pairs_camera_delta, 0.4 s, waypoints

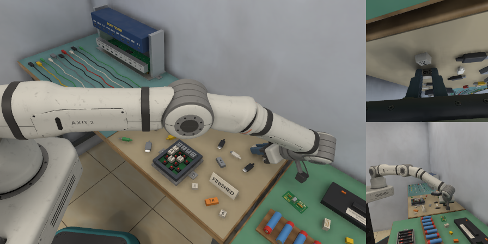R 244 88 847, -44 10 89, -81 39 -45, 16. Base. Camera 1479, 4 -72 -69

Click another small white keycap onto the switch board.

position x=+1 y=-11 z=-9 rotation rx=-2.4 ry=+1.2 rz=-1.4 grip=-4 | base forward=+0 left=+0 turn_left=+0.0
